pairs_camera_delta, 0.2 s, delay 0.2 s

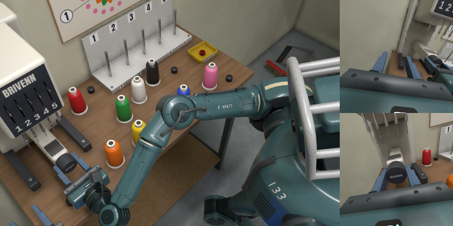R -285 140 874, -71 -56 43, 70 -57 43, 46. L -346 254 763, -70 -56 43, 71 -56 42, 48. Base. Camera 901, 0 -61 -79

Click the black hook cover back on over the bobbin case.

R: position x=+3 y=+2 z=-1 rotation rx=-0.1 ry=-0.1 rz=+0.1 grip=-13 | L: position x=+0 y=+0 z=+1 rotation rx=+0.0 ry=+0.1 rz=-0.1 | base forward=+0 left=+0 turn_left=+0.0
